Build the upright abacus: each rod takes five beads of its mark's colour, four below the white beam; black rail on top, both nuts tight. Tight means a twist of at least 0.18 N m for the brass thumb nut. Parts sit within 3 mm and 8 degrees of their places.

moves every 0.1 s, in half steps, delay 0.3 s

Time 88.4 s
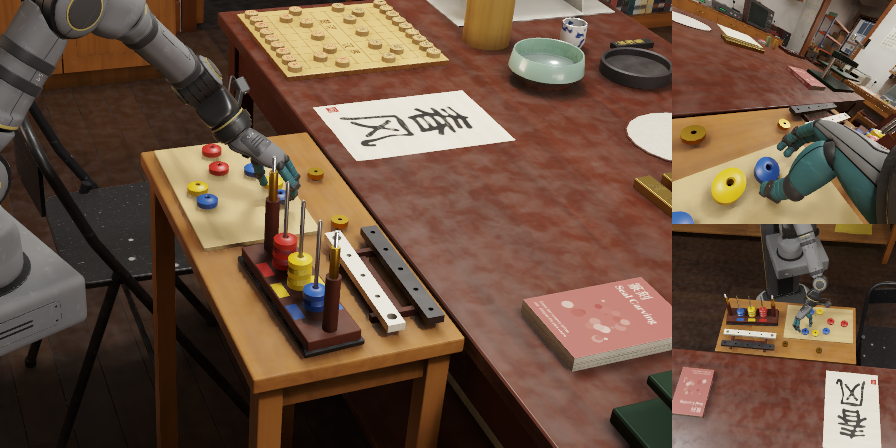C532 R488728636520594526580500440044t512511605i520567606m506568605e420634589

Rt500505499i500495499m500495500
R500502500t501504499m500499500
Rt501508498i499496499m500497499
R500498500t501510498i499495499m500497499
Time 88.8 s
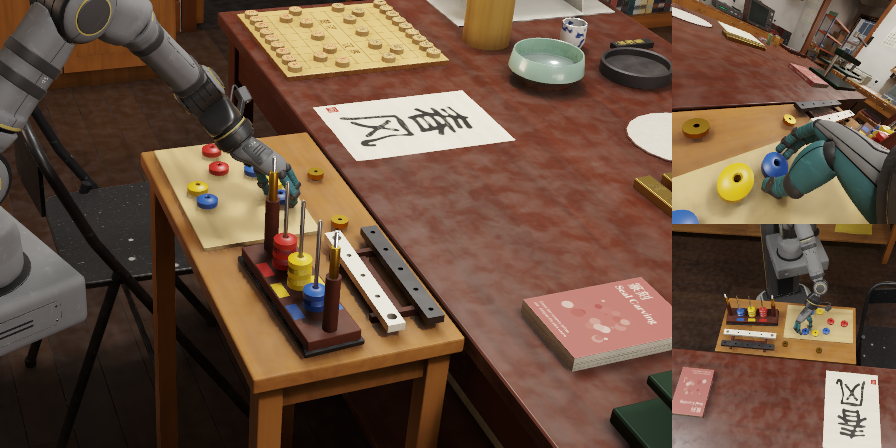C532 R489731637520594526580500440034t512516605i520563606m506563605e422636591

R501482498
R504462495m500496499
R514444477499502502500i500494499
R525436456500506500500
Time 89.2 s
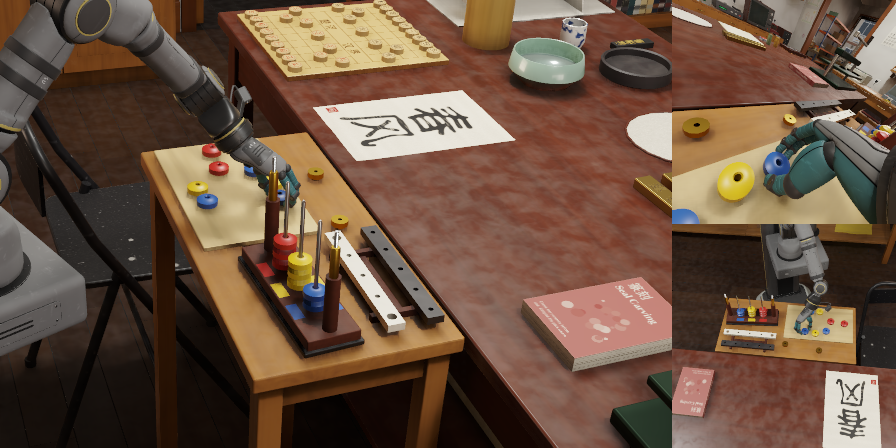C532 R489731637520594526580500440029t513520604i520561605m506561605e422637591

R539436426500516500500
R546438410500524500500
R548440398499532502500
R546440393498536499500
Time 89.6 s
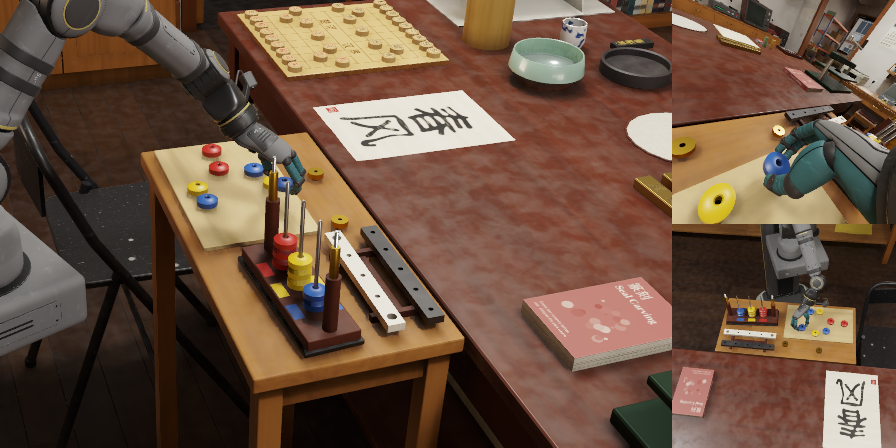C532 R492722632520594526579500439028t513520604i520560605m506560605e419633587

R539440389498536499500t500507499i499497500
R533442389500536500500
R527442387500536500500
R523444385500538500500t500506499m500498500
